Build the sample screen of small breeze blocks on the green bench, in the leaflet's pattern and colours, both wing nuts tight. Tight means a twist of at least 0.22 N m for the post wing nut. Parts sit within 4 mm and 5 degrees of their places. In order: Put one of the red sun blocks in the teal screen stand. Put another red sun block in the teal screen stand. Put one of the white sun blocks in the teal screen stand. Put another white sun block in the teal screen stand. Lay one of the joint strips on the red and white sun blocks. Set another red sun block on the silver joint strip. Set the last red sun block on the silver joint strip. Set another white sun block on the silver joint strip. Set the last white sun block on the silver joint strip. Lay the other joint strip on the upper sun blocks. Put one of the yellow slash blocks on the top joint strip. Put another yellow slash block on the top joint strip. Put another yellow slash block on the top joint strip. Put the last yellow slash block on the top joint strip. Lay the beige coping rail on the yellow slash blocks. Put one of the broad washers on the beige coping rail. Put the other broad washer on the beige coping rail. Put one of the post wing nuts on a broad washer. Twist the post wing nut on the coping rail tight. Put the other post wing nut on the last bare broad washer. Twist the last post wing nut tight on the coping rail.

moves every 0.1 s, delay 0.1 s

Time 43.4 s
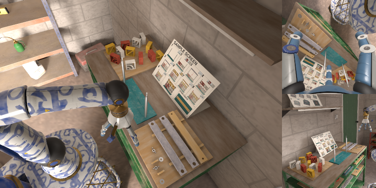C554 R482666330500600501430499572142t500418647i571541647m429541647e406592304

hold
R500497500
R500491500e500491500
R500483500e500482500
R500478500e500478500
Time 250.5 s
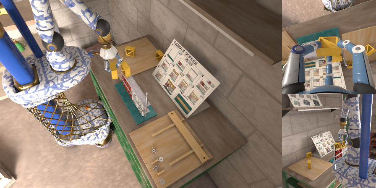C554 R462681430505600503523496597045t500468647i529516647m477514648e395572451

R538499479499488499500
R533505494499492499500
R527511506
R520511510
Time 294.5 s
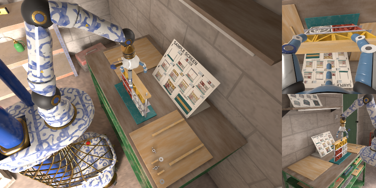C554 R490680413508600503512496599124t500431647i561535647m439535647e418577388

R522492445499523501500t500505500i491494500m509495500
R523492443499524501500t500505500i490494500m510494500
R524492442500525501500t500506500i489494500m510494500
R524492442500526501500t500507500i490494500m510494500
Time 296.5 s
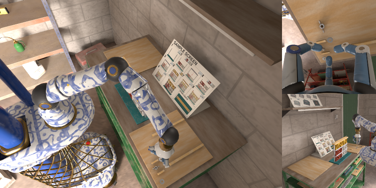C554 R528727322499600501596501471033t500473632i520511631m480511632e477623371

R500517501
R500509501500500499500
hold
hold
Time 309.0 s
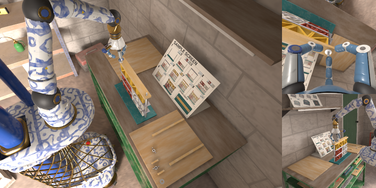C554 R467679447500600500461500592034t500475633i521513632m479512632e414580397

R500497499500501500500
R488497482
R476498462500502500500
R480502448500507500500
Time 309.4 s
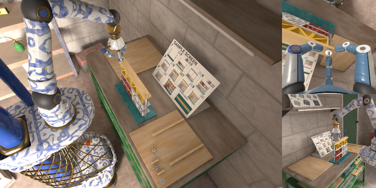C554 R465678444500600500462500593034t500475633i521513632m479512632e413578394

R493507442500513500500
R510512442499519500500
R522516443499522501500
R527517445499523501500
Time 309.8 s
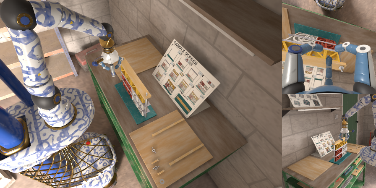C554 R462681420501600501480499598034t500475633i521513632m479512632e409573377

R528518444499524500500
R527517444499525499500
R527517445499525499500e519506511
R528517445499524500500e525509514
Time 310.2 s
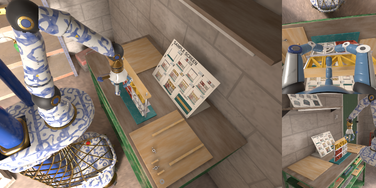C554 R474689396500600501516499599034t500475633i521513632m479512632e415574377

R528517444499524500500e531511513
R528518444499524499500
R528518445499524499500
R528517445499524499500
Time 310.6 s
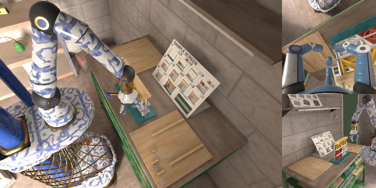C554 R486697372499600501551500586034t500475633i521513632m479512632e428578383

R528517444499524499500
R528517444499524499500e543525491
R528518445499524499500e543528488
R528518445499524499500e541530483
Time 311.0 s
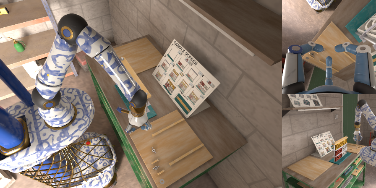C554 R499704347499600500579500562034t500475633i521513632m479512632e448588380

R527517445499524499500e538532478
R527517445500524499500e535534474
R528518445500524499500
R528518445499524499500
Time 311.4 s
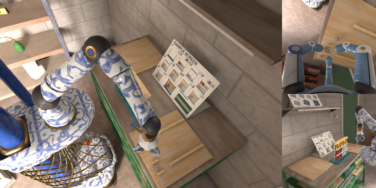C554 R511712323499600501596501529034t500475633i521513632m479512632e465603371

R527518447499523498500
R524518455499520498500
R519519464499516498500
R512524478499509498500
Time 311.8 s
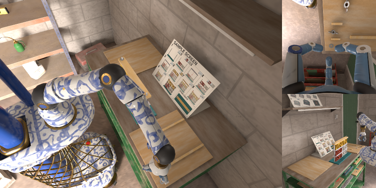C554 R522720301499600501600501495034t500475633i521513632m479512632e476620355

R506528490499504499500e507523491
R503524498e506518498
R501517500500500499500e503511499
R500509500
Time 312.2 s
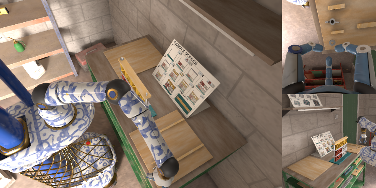C554 R526731294499600500599501486034t500475633i521513632m479512632e480631350

R500503500
hold
hold
hold
R504508502
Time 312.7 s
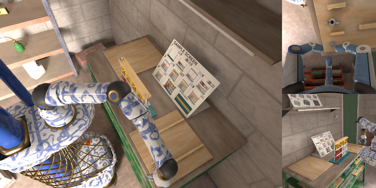C554 R526733294500600500599500486034t500475633i521513632m479512632e480632349

R507516503500499500500
R506517502
R503515501
R502512501
